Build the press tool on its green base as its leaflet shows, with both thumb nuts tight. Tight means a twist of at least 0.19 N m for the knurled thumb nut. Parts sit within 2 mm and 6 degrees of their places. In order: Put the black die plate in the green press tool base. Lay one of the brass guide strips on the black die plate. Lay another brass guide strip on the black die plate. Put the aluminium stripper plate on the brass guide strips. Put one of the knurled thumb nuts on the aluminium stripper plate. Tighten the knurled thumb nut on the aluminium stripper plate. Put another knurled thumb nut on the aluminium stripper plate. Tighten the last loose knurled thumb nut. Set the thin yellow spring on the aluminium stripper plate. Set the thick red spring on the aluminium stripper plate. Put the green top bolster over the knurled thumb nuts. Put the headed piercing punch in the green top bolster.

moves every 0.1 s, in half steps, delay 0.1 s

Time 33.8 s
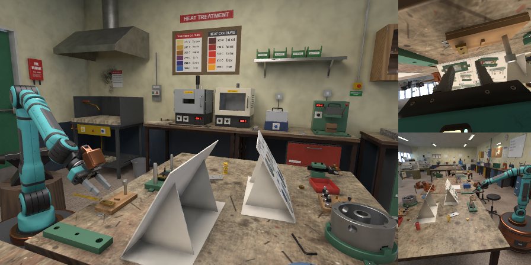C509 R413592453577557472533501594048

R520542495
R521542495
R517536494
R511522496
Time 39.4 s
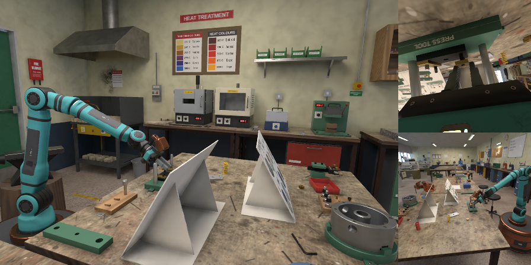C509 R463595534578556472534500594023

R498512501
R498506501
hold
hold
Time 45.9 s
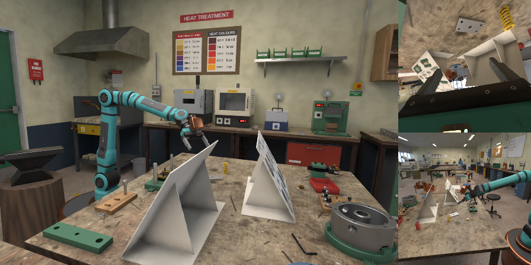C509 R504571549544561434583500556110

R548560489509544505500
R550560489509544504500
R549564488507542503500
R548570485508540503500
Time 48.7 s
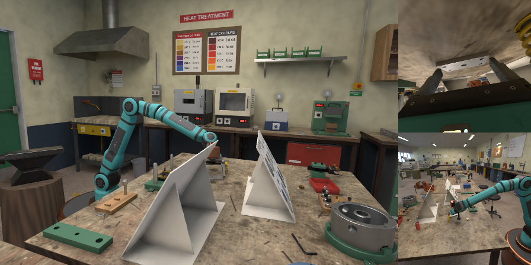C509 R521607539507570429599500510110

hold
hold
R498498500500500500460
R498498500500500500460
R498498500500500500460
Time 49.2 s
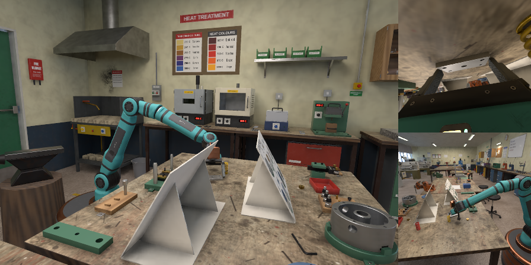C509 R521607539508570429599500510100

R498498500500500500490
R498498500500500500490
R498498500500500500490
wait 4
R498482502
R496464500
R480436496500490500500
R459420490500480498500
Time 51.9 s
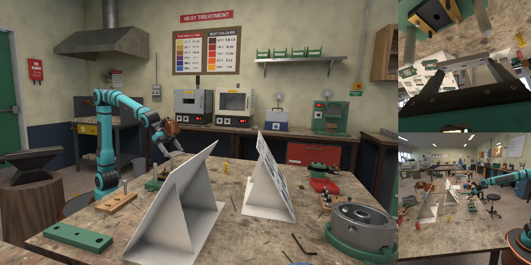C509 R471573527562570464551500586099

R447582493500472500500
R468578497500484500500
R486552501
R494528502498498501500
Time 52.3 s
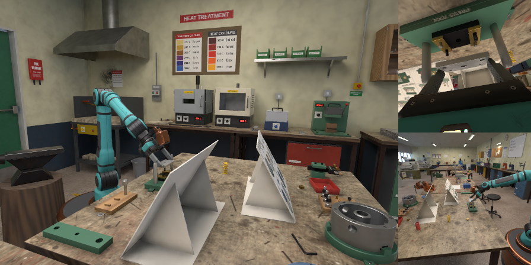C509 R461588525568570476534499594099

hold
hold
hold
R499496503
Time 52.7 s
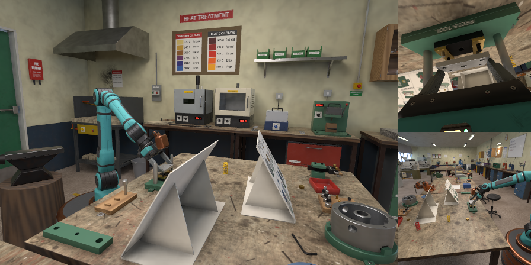C509 R460590525568570476533500594099

hold
R499496504
hold
R499496504
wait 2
R499500503
R501504502499500498500
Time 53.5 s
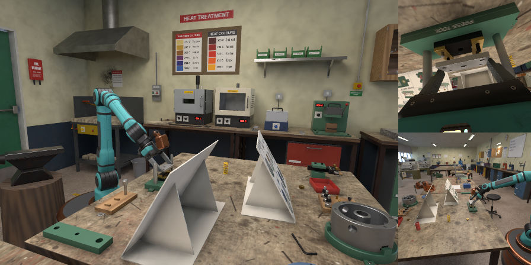C509 R460590526568570476534500594099

R501510502
R499512503
R499514503
R499516503
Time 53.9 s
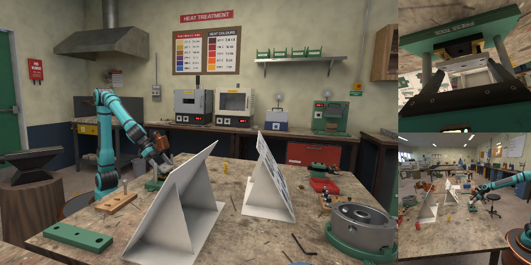C509 R461592526568569476534500594099

R499520503
R499526503
R499530503
hold
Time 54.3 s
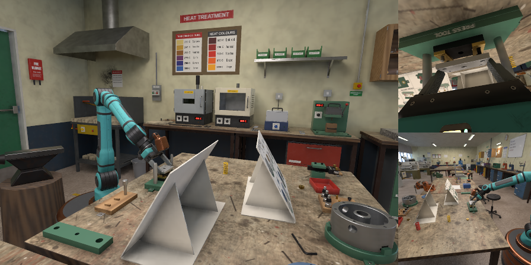C509 R460593526569568475534501594099

hold
R501514502
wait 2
R501512502
R501510502
R501506502
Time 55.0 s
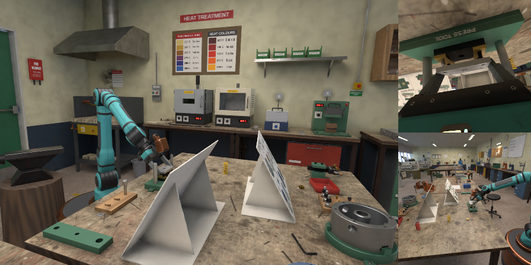C509 R460594526569568475534500594099

R501504502
R501500502
R501498502
R501494502
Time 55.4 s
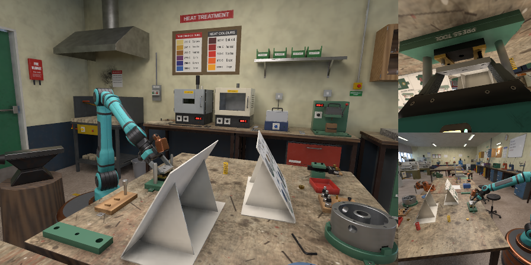C509 R460594526568569475534501594099

hold
R499494503
hold
hold
hold
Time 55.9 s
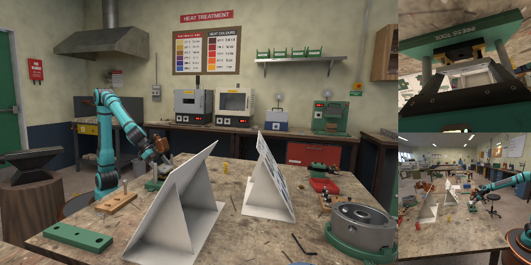C509 R461594526568569476534500594099

R498494501
hold
R496494501499500498500
hold
hold
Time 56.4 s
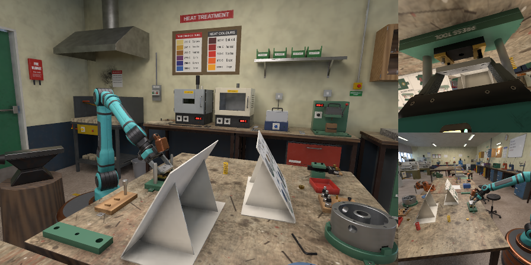C509 R460593526568569476533500594099

R498494501499500498500
R498494501
R496494501499500496500
R496496501
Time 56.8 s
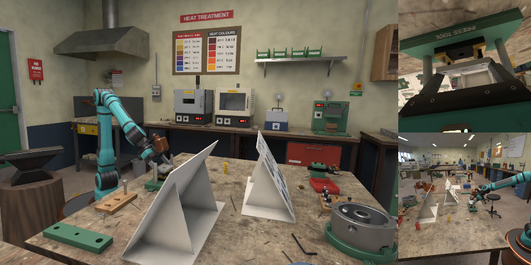C509 R460593526569568476533500594099

R496500501
R498502501
R499504503
R499504503
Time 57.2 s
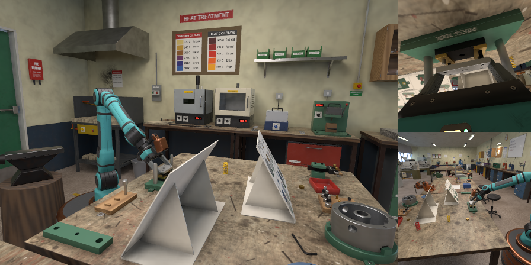C509 R460594525570567476533500594099

R499506503
R499506503
R498506501
R499504503
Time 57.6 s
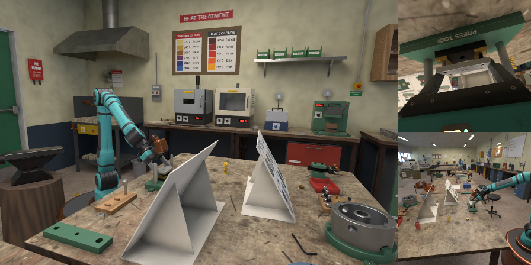C509 R460595525570567475533500594099

hold
hold
hold
R499498503500500500508
R499500503
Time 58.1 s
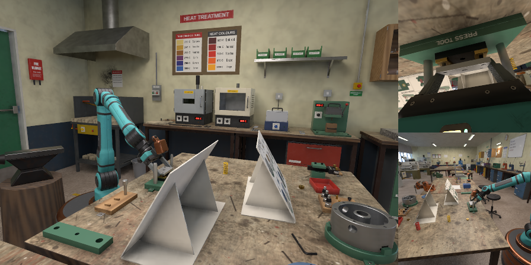C509 R460596526570567475533500594099

hold
R499502503
R499502503
R499504503
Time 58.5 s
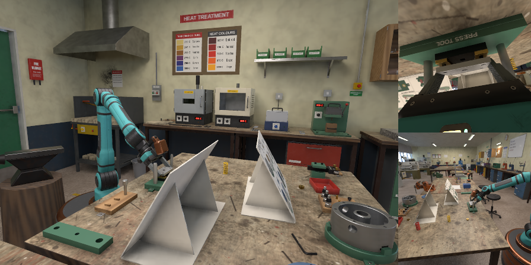C509 R460597525570567476534500594100

R499504503
R499506503
R501508502
R501510502501500502500
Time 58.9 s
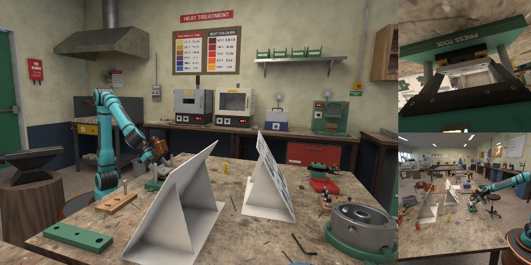C509 R460597525570567475534500594100

hold
hold
hold
R501508502504500501510
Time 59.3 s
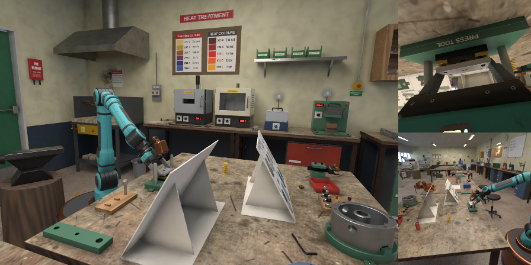C509 R460597525569567474534502594100

hold
hold
hold
hold
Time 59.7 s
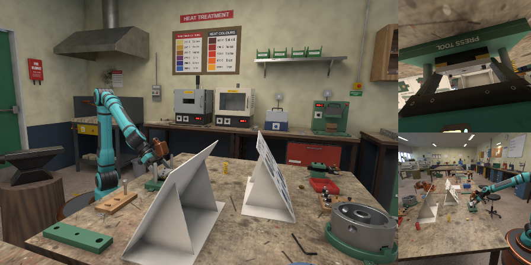C509 R460599525569568475534501594110

hold
hold
R491480503
R484458508
R475422513
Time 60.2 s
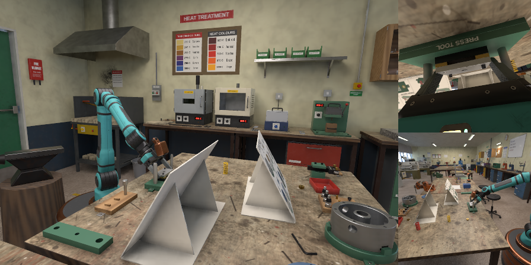C509 R460597525569568475534500594110

R473396518501498502500
R482376526502496506500
R494372536504492511500
R523386555507488521500
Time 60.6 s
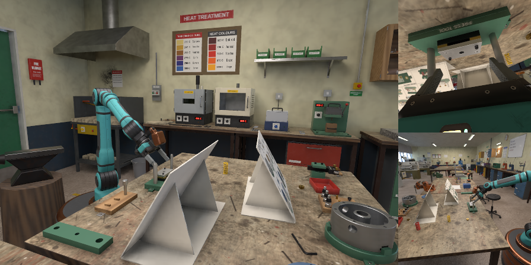C509 R456580529569569477532500595110

R547410571508482529460
R568448583509478537460
R577482588509476539460
R581516591508476541466
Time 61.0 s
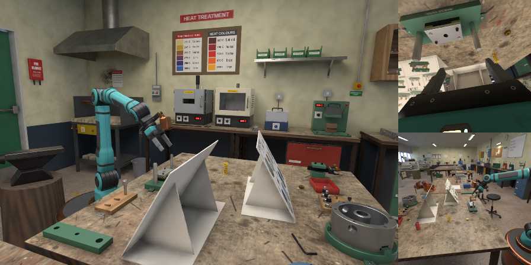C509 R464567540558581486523501597072

R581538591507476541500
R581558591505474542500
R582568591506474542500
R582572590505474542500
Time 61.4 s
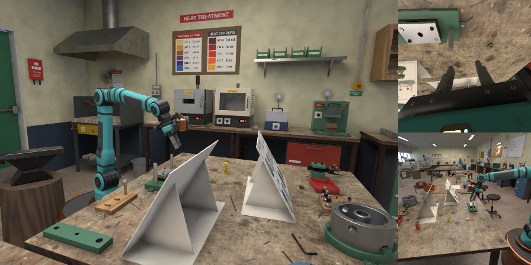C509 R476572553540591495511501599049

R580572589503476542500
R579572588499476542500
R574572582498476540500
R561572566499480532500
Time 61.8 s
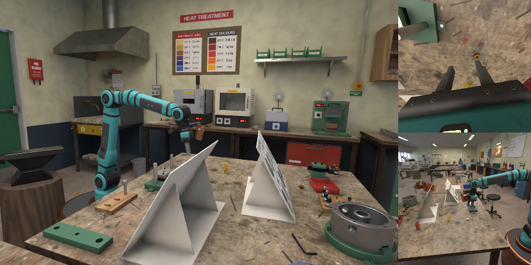C509 R489584568516599500496500600049

R543570547500486522500
R521550526501492512500
R507528511
hold
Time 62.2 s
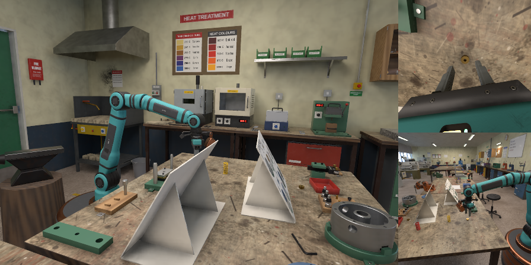C509 R498597577500600500486500599049

R498500500
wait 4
R498498500
hold
hold
R498510498
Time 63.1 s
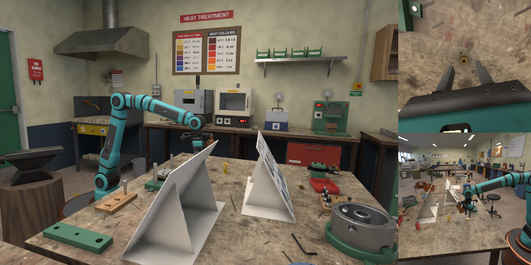C509 R498598577500600500486500599049

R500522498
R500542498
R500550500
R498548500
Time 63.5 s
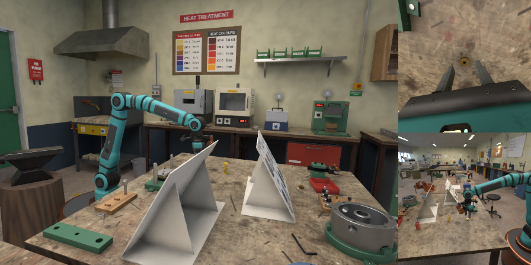C509 R499602577500600500486500599049

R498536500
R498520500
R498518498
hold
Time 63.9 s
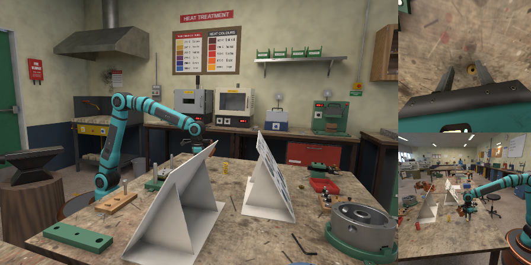C509 R499607577500600501486499599049

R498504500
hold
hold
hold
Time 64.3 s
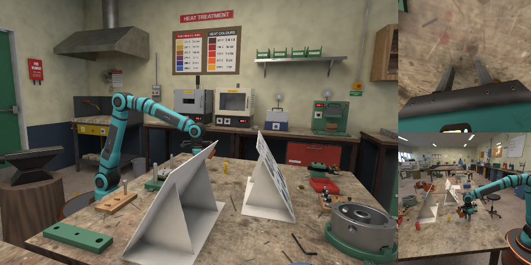C509 R499609577500600500486500599049

hold
R498480502
R500464502500502498500
R501450510500506488500
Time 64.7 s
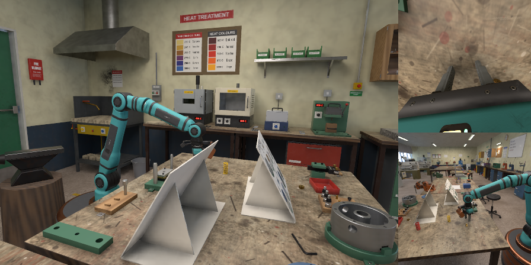C509 R499607577500600500486500599049

R503448519501512478500
R506456529502516468500
R508466533502518462500
R509476535501518460500
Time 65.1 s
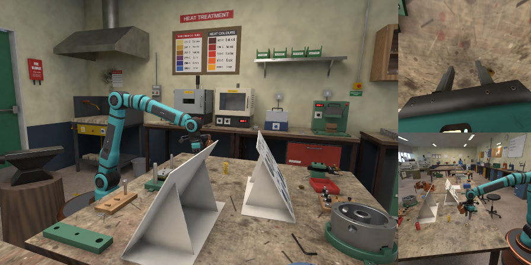C509 R500600580513599501493500600049

R508482535501518458500
R509484534501518458500
R508484534500520458500
R509482534497520458500
